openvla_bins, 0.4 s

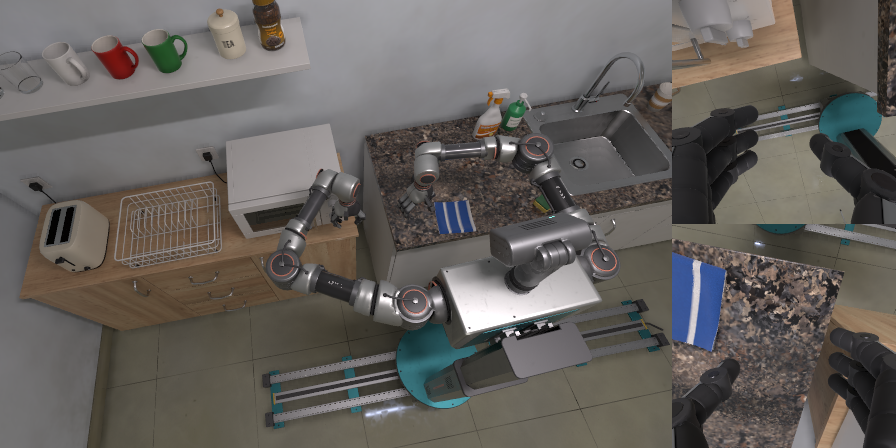R 307 -67 1386, 5 47 88, -91 39 -16, 79, tips 0 -49 145, 23 48 147, 0 48 147, -23 48 146. L 46 -12 1371, 5 47 88, 99 9 -10, 45, tips 0 32 145, 23 -31 146, 0 -31 146, -23 -31 146. Base. Camera 2270, -5 -47 -88

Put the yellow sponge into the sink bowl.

128 128 128 128 128 128 161 128 128 128 128 128 128 128 128 128 128 128 128 128 128 128 128 128 128 92 128 128 128 128 128 128 128 128 128 128 128 128 125 48 125
